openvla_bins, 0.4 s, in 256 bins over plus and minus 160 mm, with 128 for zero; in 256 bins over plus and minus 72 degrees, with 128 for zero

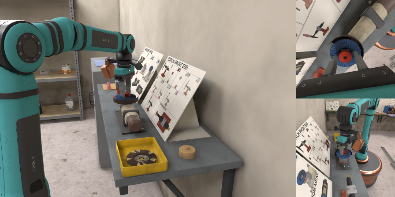R -106 -29 1129, 0 95 32, -40 29 -87, 48. Camera 445, 0 -95 -31

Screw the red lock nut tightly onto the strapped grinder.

128 128 128 128 125 127 19
